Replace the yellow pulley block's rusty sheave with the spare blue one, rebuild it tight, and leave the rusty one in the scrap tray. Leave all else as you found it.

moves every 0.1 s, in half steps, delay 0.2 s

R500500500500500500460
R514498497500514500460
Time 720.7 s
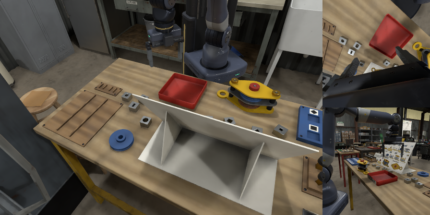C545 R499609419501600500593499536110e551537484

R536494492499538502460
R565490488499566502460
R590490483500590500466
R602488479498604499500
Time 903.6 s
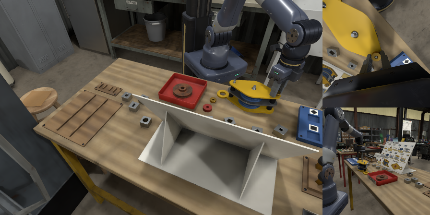C545 R600631390500600500591500540026e579542466

R498500499498620499500
R498500499498620499500
R499500502499622497500
R501500503499626497500
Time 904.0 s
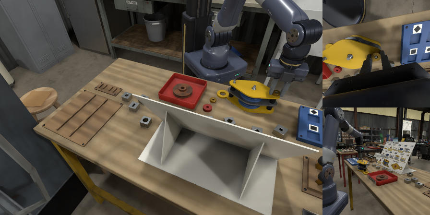C545 R600631390500600500589500454026e579542466

R502498501499616497500
R500498500500572500500
R499498502500528500500
hold
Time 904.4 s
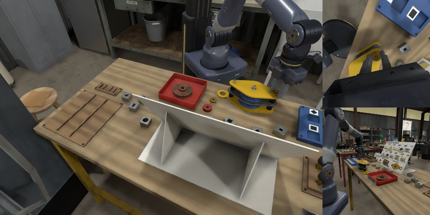C545 R600632390500600500521500402027e579542466

hold
hold
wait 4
R497498501498544499500
R497498501498580499500
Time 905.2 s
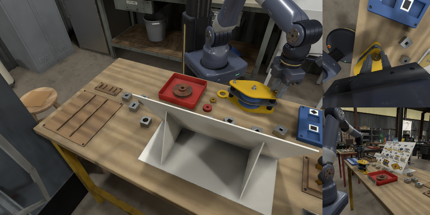C545 R600632390500600500510500400026e579542466

R500498500498562499500
R500498500500526500500
hold
hold
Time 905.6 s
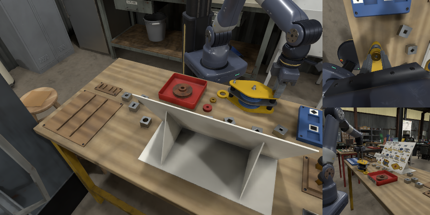C545 R600631390500600500472500404027e579542467

R499498502498544499500
R499498502498582499500
R499498502500562500500
R499498502500524500500
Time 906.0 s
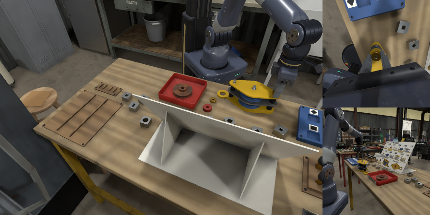C545 R600631390500600500452500412027e579542467

hold
hold
R498498499498544499500
R498498499498580499500
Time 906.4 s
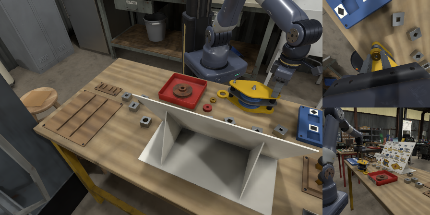C545 R600631390500600500436500423026e579542467

R497498501500562500500
R499498502500526500500
R499498502500506500500
hold
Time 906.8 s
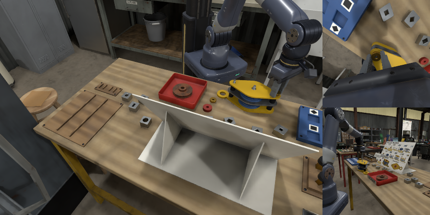C545 R600631390500600500412500453026e579542467

R499498502500500500517
hold
hold
hold
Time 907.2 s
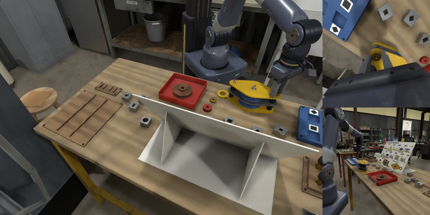C545 R600631390500600500412500453036e579542467

R499496502
R499476502500496500500
R491454503500486500500
R463442512500462500500
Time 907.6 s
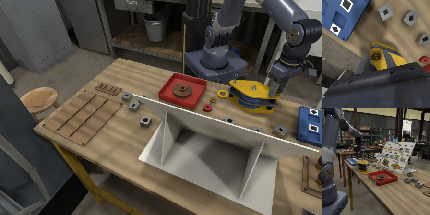C545 R600629390500600500412500452043e579541467

R431446522500438500500
R401468531500422500500
R382496538502416501500
R377516539501412503500
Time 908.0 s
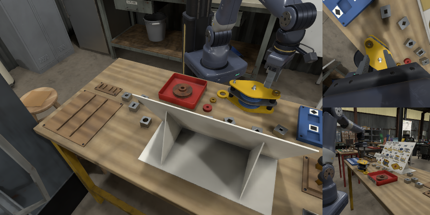C545 R590619393500600500433500426043e575539473

R377528539501410503500
R383540536501414503500
R390554533502414501500
R416568526502420501500
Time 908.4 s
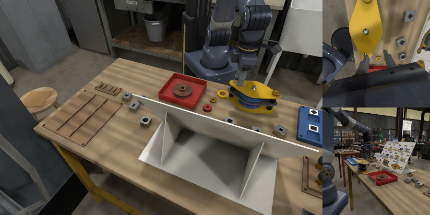C545 R564624402500600500492500400043e568536481

R443578518501430503500
R473566509499458502500
R492544502500484500500
R498520499
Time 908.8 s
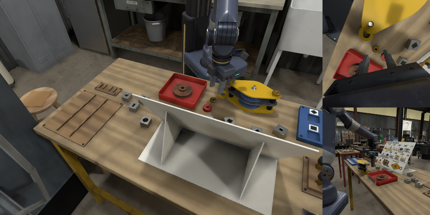C545 R548638407500600500544500410043e563536479

R500506500
hold
hold
hold
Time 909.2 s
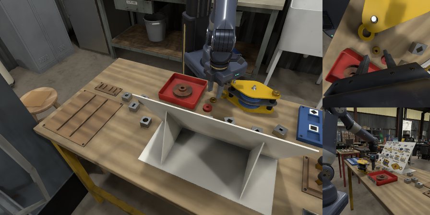C545 R547642407500600500547500412043e562537476

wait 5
R500500500
hold
hold
R502512501
R502526501
R500536500
R500538500
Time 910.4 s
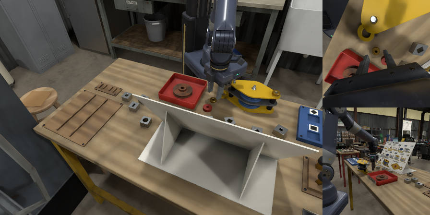C545 R548644407500600500547500412043e562538476

R499530502
R499520502
R500510500
hold
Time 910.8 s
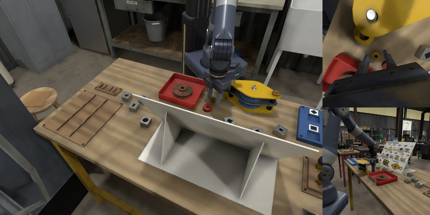C545 R547652406500600500547500412043e561539471

hold
R499498502
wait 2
R500500500500500500460
R500500500500500500460
R500498500500500500460
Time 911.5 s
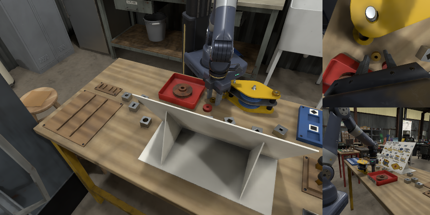C545 R547652407500600500547500412043e561540470

R499498502500500500467
hold
hold
R502484501
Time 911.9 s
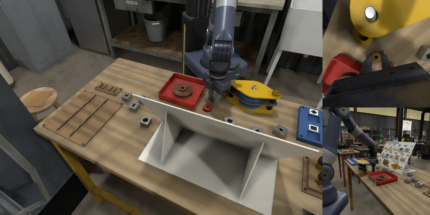C545 R547652406500600500547500412026e561540470

R502458501
R500440500
R499440502
R499458502
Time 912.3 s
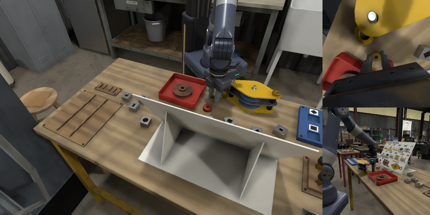C545 R548647407500600500547500412026e562538475

R500478500
hold
hold
hold
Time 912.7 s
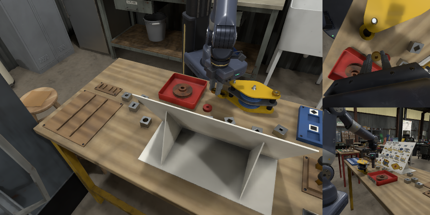C545 R548639407500600500547500412026e563537478

R503492502499478502500
R508484503499452502500
R514474504500424500500
R516468505502402501500
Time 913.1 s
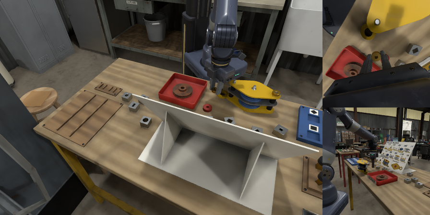C545 R548638407500600499561500421026e563536479

R517466507502392501500
R518464505502388501500
R518464505502388501500
R520464506502388501500
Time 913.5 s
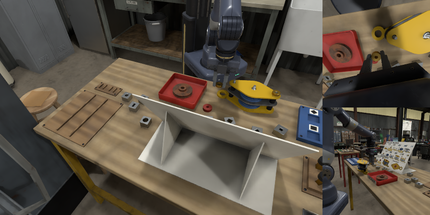C545 R552632408500600500597500477026e565535482

R517464507500388500500
R517464507500388500500
R518466505502390501500
R520466506502388501500
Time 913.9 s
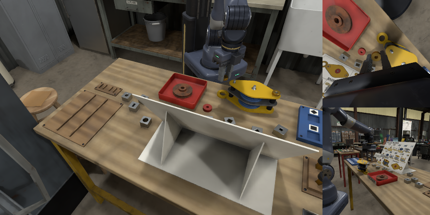C545 R556624409500600499582500557026e566534487

R520464506502386501500
R520464506500388500500
R520466506500388500500
R522468507502388501500
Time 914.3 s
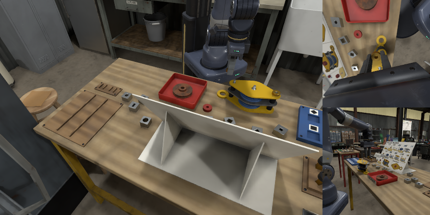C545 R560616410500600500513500599026e567534491

R526476508502386501500
R526488508500390500500
R520506506500394500500
R509524504500406500500
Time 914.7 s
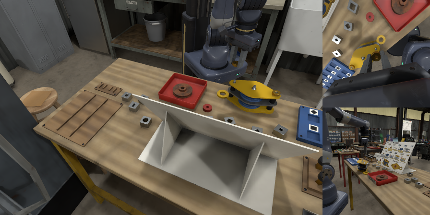C545 R566610411500600500427500568026e568533494

R504530501500432500500
R502524501500464500500
R500514500
R500506500500496500500
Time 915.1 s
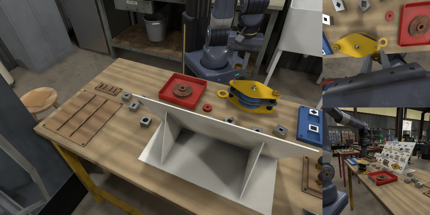C545 R568616412500600500403500524026e568533493

hold
hold
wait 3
R500514500
R498530499
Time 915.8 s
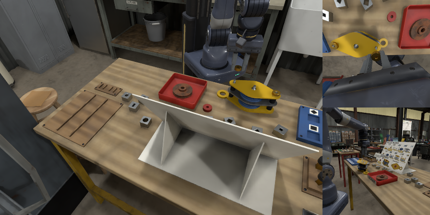C545 R568617412500600500403500522026e568533493

R498544499
R500550500
R500542500
R500528500
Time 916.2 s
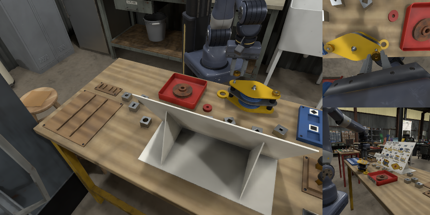C545 R568624411500600500403500523026e568534491

R499518502
R500514500
hold
R500502500
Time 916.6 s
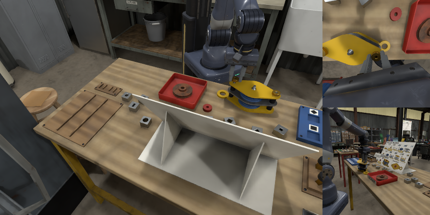C545 R567630412500600500403500523026e568534488

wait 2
R500502500500550500500
R500502500500600500500
R500502500498618499500
R500502500498620499500
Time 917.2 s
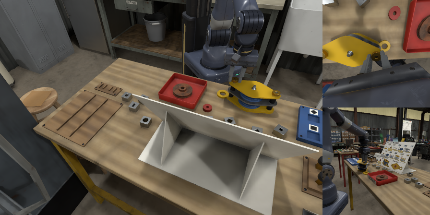C545 R567630412500600500407500536026e568534488

R500502500498622499500
R500502500498622499500
R500502500498622499500
R500502500497624498500
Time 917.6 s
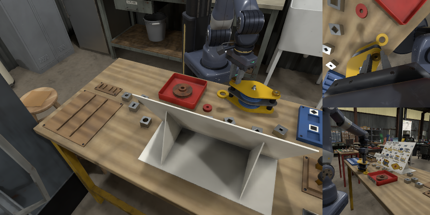C545 R567630412499600500479500598026e568534488

R500502500497622498500
R500502500498620499500
R500502500498620499500
R500502500498624499500
